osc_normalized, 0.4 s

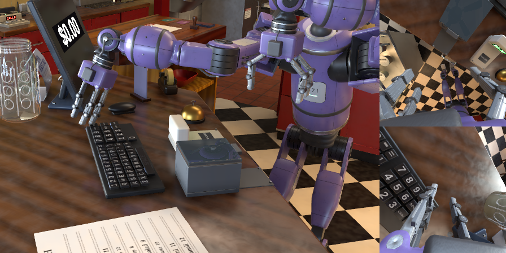R 653 -561 192, 35 -21 -91, 3 -97 23, 40. L 563 20 357, 0 0 -100, 0 -100 0, 128. Camera 1717 385 759, -81 -43 -39, -49 87 5

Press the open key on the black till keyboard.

[-0.005, -0.002, 0.008, 0.000, 0.000, -0.001, 0.38, 0.000, -0.001, 0.000, 0.000, 0.000, -0.001, -1.00]
